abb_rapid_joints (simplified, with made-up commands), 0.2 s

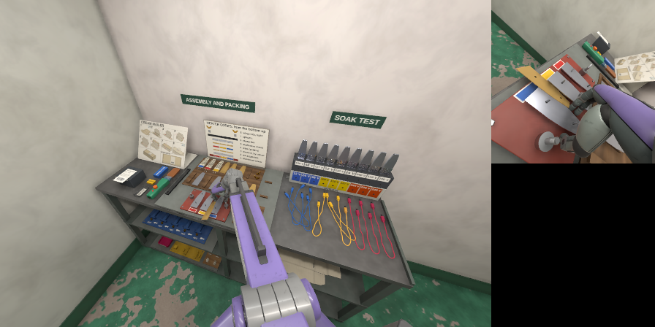R joints 28 82 54 28 -65 -68, 595 -201 841, -5 -9 -99, 86 50 -9, 45, tips 15 18 122, 24 77 123, 6 77 123, -8 32 78, -18 33 70. Torso joints 624. Base. Camera 20 113 1616, 59 -52 -62, -66 -75 0
MoveAbsJ [28.3,82.2,53.8,28.2,-64.6,-68.0], v10, fine, tool0;
g_MoveTo 44.7;
Set_thumb [14.8,17.5,121.9];
Set_index [23.7,77.0,122.5];
Set_middle [6.1,77.5,123.2];
Set_ring [-8.5,31.8,78.4];
Set_little [-18.3,32.8,70.0];
Set_torso [624.3];
Set_base [0.0,0.0,0.0];

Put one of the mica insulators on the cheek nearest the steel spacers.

MoveAbsJ [28.1,82.3,49.8,28.1,-64.7,-67.7], v80, fine, tool0;
g_MoveTo 45.1;
Set_thumb [14.7,17.8,121.9];
Set_index [23.7,77.1,122.5];
Set_middle [6.0,77.4,123.3];
Set_ring [-8.5,31.8,78.3];
Set_little [-18.1,33.0,70.3];
Set_base [-0.1,-0.2,0.0];
